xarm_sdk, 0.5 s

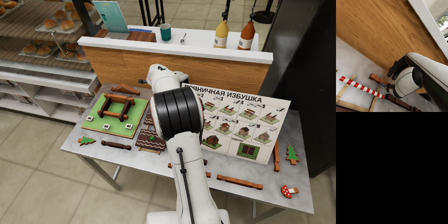R 768 44 57, -4 -16 -99, 93 -37 2, 23, tips 21 45 177, 34 88 178, 9 88 178, -14 57 94, -30 56 84. Base. Camera 60 41 837, 60 6 -80, -2 -100 -9
arm.set_servo_cartesian([768.4, 44.4, 57.4, 178.7, 9.5, 68.0])
arm.set_gripper_position(141)
arm.move_thumb(21.4, 44.6, 176.6)
arm.move_index(34.1, 88.5, 177.7)
arm.move_middle(8.8, 88.5, 177.8)
arm.move_ring(-13.7, 56.7, 93.7)
arm.move_little(-30.4, 55.6, 84.4)
base.move(0.0, 0.0, 0.0)

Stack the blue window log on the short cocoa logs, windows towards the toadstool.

arm.set_servo_cartesian([763.8, 36.7, 59.0, 179.6, 9.2, 74.6])
arm.set_gripper_position(142)
arm.move_thumb(21.5, 44.5, 176.6)
arm.move_index(34.1, 88.6, 177.7)
arm.move_ring(-13.7, 56.7, 93.8)
arm.move_little(-30.2, 55.6, 84.5)
base.move(0.1, -0.1, 0.0)
